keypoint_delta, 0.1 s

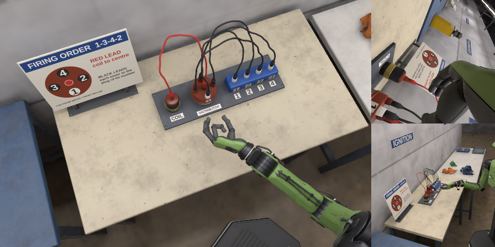R 104 1062 365, -25 8 97, -97 -8 -24, 41, tips 15 19 124, 24 75 125, 7 75 125, -10 40 66. Base. Camera 1242, 0 95 32, 100 0 0

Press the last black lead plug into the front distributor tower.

done
